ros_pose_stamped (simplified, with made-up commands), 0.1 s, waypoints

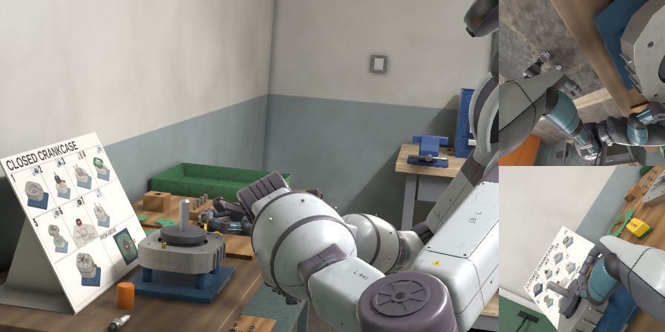R 698 2 972, 65 76 1, 76 -65 0, 0, tips 25 46 133, 28 68 135, 9 56 78. L 517 40 935, -5 -99 -16, 17 -17 97, 119, tips 21 14 152, 30 -130 154, 6 -130 154. Base. Camera 272 1553 1380, 21 -96 -17, -97 -23 7
right_pose: {position: {x: 0.6979, y: 0.0017, z: 0.9717}, orientation: {x: -0.641, y: -0.294, z: -0.644, w: 0.296}}
right_gripper: {position: 0.0000}
right_thumb: {thumb_x: 0.0247, thumb_y: 0.0460, thumb_z: 0.1335}
right_index: {index_x: 0.0279, index_y: 0.0676, index_z: 0.1352}
right_middle: {middle_x: 0.0086, middle_y: 0.0560, middle_z: 0.0784}
left_pose: {position: {x: 0.5174, y: 0.0403, z: 0.9345}, orientation: {x: 0.760, y: 0.049, z: -0.074, w: 0.643}}
left_gripper: {position: 0.1190}
left_thumb: {thumb_x: 0.0214, thumb_y: 0.0135, thumb_z: 0.1519}
left_index: {index_x: 0.0299, index_y: -0.1296, index_z: 0.1536}
left_middle: {middle_x: 0.0058, middle_y: -0.1301, middle_z: 0.1545}
base: {forward: 0.0000, left: 0.0000, turn_left: 0.000}

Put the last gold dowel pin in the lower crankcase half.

right_pose: {position: {x: 0.6998, y: 0.0022, z: 0.9697}, orientation: {x: -0.641, y: -0.293, z: -0.645, w: 0.296}}
right_gripper: {position: 0.0008}
right_thumb: {thumb_x: 0.0251, thumb_y: 0.0485, thumb_z: 0.1329}
right_index: {index_x: 0.0287, index_y: 0.0632, index_z: 0.1324}
right_middle: {middle_x: 0.0086, middle_y: 0.0560, middle_z: 0.0783}
left_pose: {position: {x: 0.5176, y: 0.0411, z: 0.9361}, orientation: {x: 0.760, y: 0.049, z: -0.074, w: 0.643}}
left_thumb: {thumb_x: 0.0213, thumb_y: 0.0135, thumb_z: 0.1519}
left_index: {index_x: 0.0299, index_y: -0.1295, index_z: 0.1536}
left_middle: {middle_x: 0.0058, middle_y: -0.1300, middle_z: 0.1545}
base: {forward: 0.0010, left: 0.0000, turn_left: 0.000}
